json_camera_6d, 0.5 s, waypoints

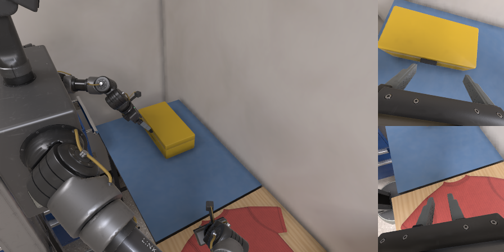R 64 363 991, -12 20 97, 92 -34 18, 30. L -231 -23 1384, 45 46 76, 51 56 -65, 106. Base. Camera 1072, 3 -76 -65
{"right": {"position": [0.064, 0.363, 0.991], "rotation": [-0.372, -0.916, 0.148, 0.921, -0.345, 0.182], "gripper": 0.030}, "left": {"position": [-0.231, -0.023, 1.384], "rotation": [0.731, -0.682, -0.017, 0.512, 0.564, -0.648], "gripper": 0.106}, "base": [0.000, 0.000, 0.000]}

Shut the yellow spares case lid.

{"right": {"position": [0.064, 0.363, 0.990], "rotation": [-0.372, -0.916, 0.148, 0.921, -0.345, 0.182], "gripper": 0.030}, "left": {"position": [-0.228, -0.035, 1.353], "rotation": [0.771, -0.635, 0.048, 0.510, 0.570, -0.644], "gripper": 0.110}, "base": [0.000, 0.000, 0.000]}
